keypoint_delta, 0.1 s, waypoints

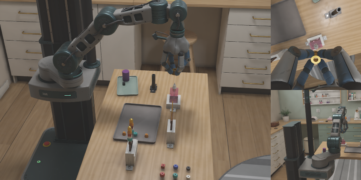R 155 813 1406, 0 100 0, 95 1 32, 20, tips 0 -20 157, 19 0 157, 0 19 158, -20 0 157. Base. Camera 1791, -1 54 84, 100 2 0

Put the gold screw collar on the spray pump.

R499510500516500505488500495t500509496i486500493m500483492r515500493 B500500500
